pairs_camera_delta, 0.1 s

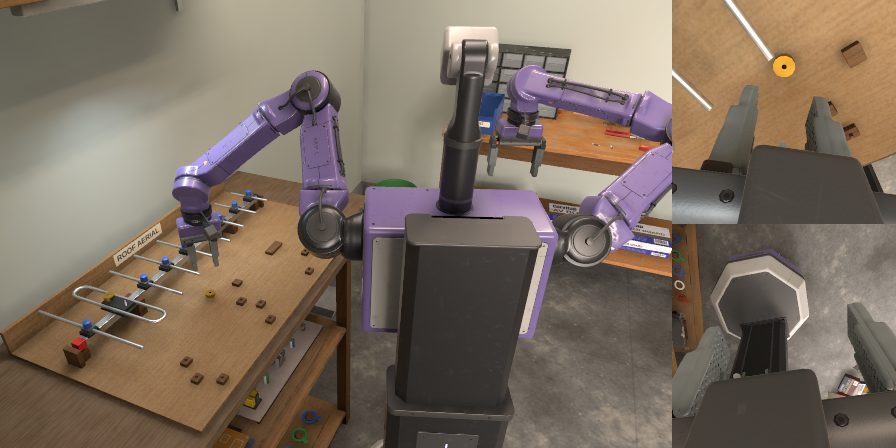R 432 -133 1287, 1 85 52, 100 3 -6, 94. L -319 92 1277, 1 85 52, 93 -19 31, 39. Base. Camera 859, -1 -85 -52

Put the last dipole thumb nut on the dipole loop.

R: position x=+0 y=+0 z=+0 | L: position x=+0 y=+8 z=+5 rotation rx=+0.0 ry=+0.1 rz=+0.0
